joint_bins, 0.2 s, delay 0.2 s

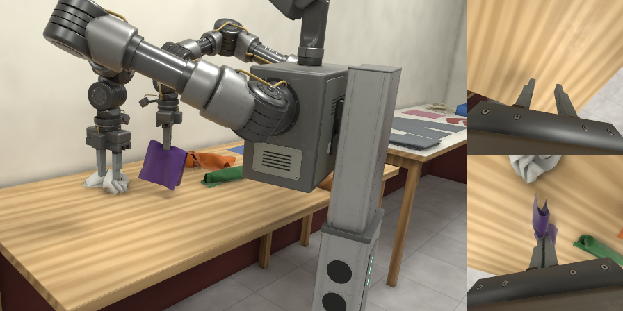R joints 112 4 -111 95 -70 20 -21, 508 -44 971, 0 -2 -100, 37 -93 2, 2. L joints 119 33 -123 116 -65 15 79, 479 252 961, -1 0 -100, -100 1 1, 39. Torso joints 702. Base. Camera -280 1061 1346, 42 -86 -28, -89 -46 7

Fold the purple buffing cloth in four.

136 131 119 148 132 130 154 1 128 128 128 128 128 128 128 90 128 128 128 128
